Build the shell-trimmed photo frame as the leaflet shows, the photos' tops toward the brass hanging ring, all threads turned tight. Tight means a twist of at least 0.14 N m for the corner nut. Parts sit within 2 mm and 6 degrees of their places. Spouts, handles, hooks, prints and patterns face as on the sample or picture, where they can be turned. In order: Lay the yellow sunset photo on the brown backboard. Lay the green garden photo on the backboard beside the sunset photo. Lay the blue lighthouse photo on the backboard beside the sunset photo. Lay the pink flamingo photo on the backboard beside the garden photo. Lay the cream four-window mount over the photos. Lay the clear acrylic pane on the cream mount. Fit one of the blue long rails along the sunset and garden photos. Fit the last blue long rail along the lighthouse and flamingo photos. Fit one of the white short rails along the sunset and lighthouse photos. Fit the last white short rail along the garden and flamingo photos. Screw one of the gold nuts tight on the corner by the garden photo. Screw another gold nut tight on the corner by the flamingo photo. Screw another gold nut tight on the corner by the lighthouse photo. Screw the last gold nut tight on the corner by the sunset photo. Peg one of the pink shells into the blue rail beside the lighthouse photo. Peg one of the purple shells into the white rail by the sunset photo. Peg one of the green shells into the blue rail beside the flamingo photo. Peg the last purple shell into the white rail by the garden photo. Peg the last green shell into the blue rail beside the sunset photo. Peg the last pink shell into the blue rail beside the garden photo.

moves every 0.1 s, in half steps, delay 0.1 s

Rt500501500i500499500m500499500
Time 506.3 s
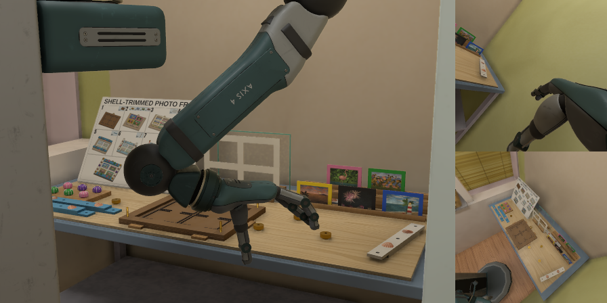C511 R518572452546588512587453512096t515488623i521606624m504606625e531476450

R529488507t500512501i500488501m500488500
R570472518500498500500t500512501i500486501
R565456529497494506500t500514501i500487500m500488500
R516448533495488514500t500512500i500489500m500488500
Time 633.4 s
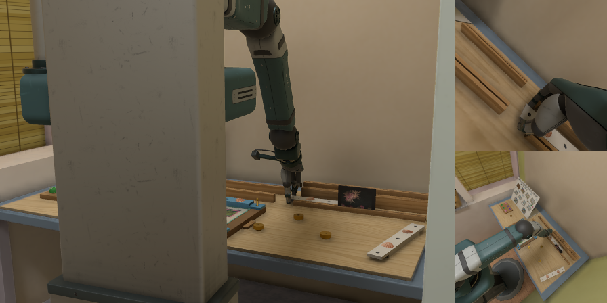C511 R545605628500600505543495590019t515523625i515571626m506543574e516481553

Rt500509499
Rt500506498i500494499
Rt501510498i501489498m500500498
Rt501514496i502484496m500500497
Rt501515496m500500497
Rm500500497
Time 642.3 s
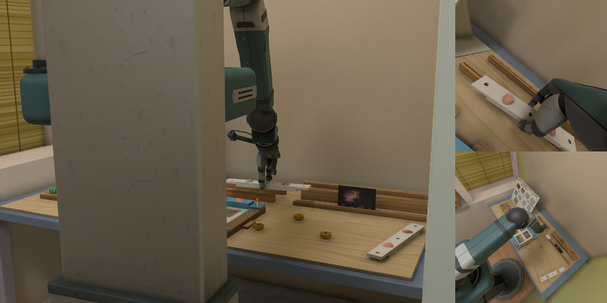C511 R523593624491599505543499590017t515525624i515568625m506544563e506463555

R404490457497480497500
R404492457497478497500
R404492457498478496500
R404492457500478497500
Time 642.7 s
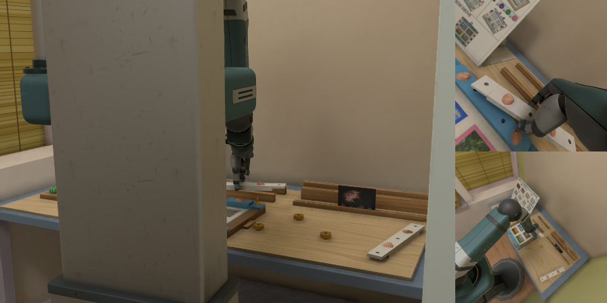C511 R502592613494600503527499596017t515525624i515568625m506544563e494455556

R403492455500476497500
R403490455498476496500
R403490455498474496500
R403492455498474496500
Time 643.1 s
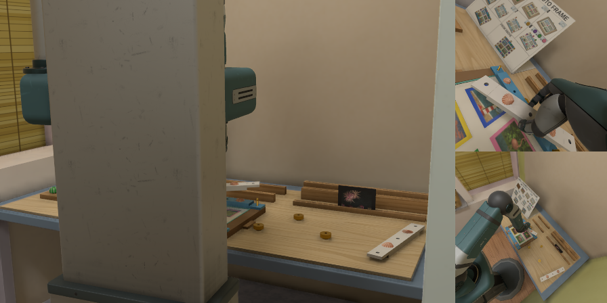C511 R485590605496600502513499599017t515525624i515568625m506544563e486452556

R403492455500474497500
R406494455500474497500
R416498459500476497500
R432504468499480499500
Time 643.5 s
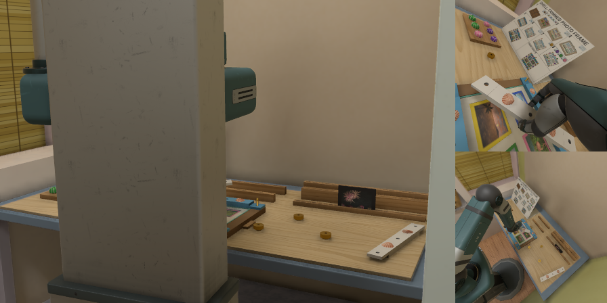C511 R464588595499600501491499600017t515525624i515568625m506544563e471449555

R458512481499488499500
R481518494
hold
R497504500
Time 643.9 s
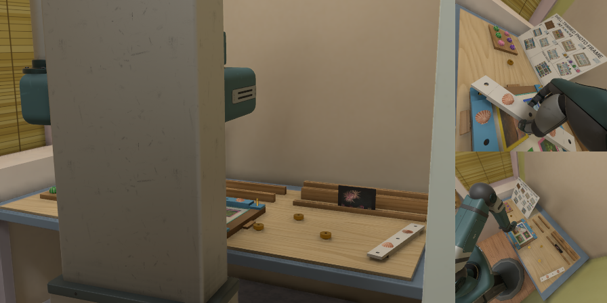C511 R457591592499600500484499599017t515525624i515568625m506544563e467451555

R499500499
hold
hold
R500508500
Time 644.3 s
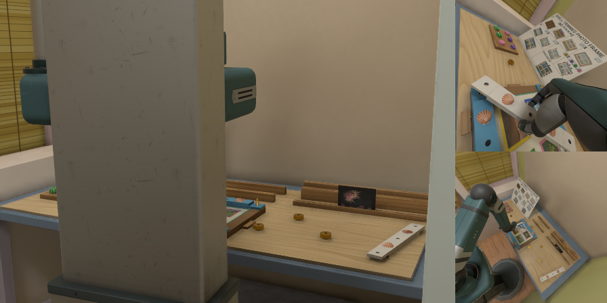C511 R457591592499600500484499599017t515525624i515568625m506544563e467451555

R500514500
hold
R500504500
R501506499
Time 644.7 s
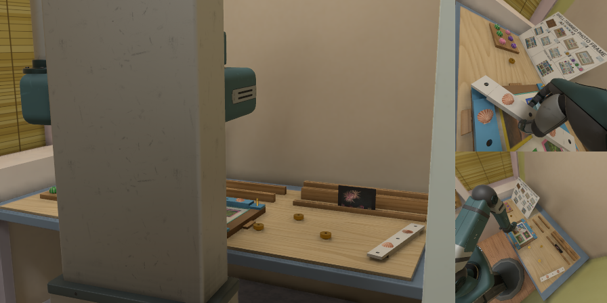C511 R457593592499600500484499599017t515525624i515568625m506544563e467453555

R501510499
R500512500
R500510500
R500506500
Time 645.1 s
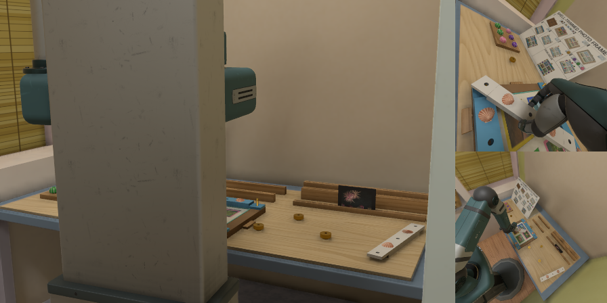C511 R457595592499600500484499599017t515525624i515568625m506544563e467455556

hold
hold
R497504503501494496500
R495506509502488491500
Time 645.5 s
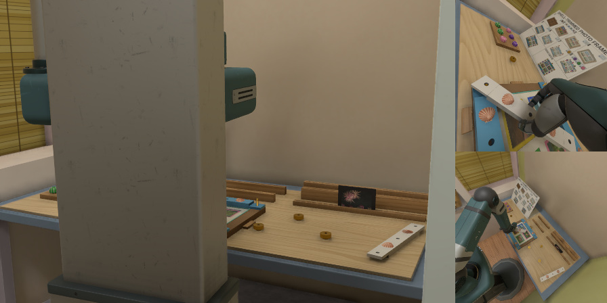C511 R457596592499600500484499599017t515525624i515568625m506544563e467456556

R491506516504480487500
R490502520505474483500
R488500522506472481500
R488498522506472481500
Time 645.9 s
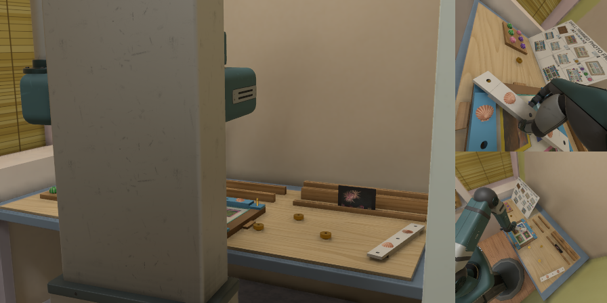C511 R455597596511599505466499594017t515525624i515568625m506544563e465457556

R485500519509472481500
R484500518510472482500
R484500518510472482500
R485500516510472482500
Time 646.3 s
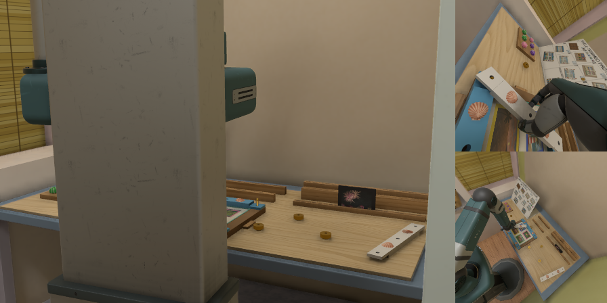C511 R452597600522597514448499585017t515525624i515568625m506544563e462458556

R484502515513472482500
R482502514513472482500
R481502512515474484500
R482500511518474484500
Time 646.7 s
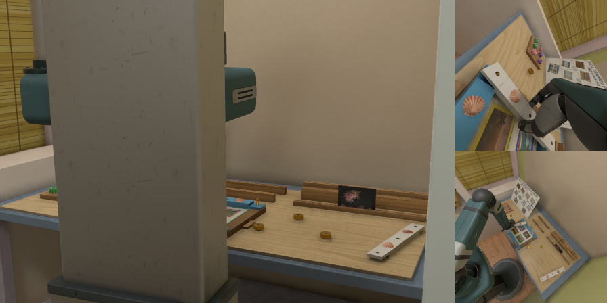C511 R449597604529591528432499573017t515525624i515568625m506544563e459461556

R482502508518474484500
R482502508519476485500
R482502508519476485500
R485504505522478485500
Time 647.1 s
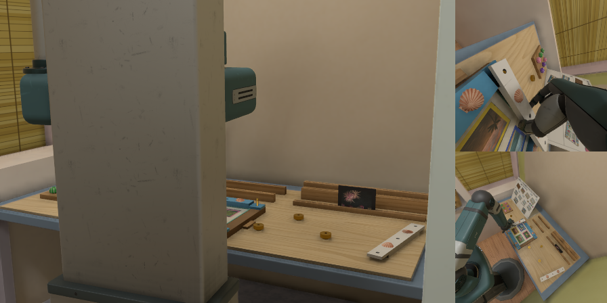C511 R446597606533584543421499562017t515525624i515568625m506544563e457463556

R487506502518482489500
R490510502512488492500
R496506502507494495500t502513497m500501499
hold
